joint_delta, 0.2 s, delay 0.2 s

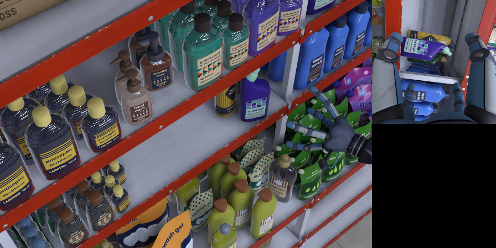R joints -44 -15 132 29 -24 23, 401 185 1275, 95 31 -1, 18 -55 81, 150, tips 0 -86 147, 86 0 147, 0 86 147, -86 0 147. Torso joints 601. Base. Camera -203 984 2628, 47 -33 -82, -61 -79 -4

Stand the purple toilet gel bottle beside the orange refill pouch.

R417566470658506925500t500500500i500500500m500500500r500500500
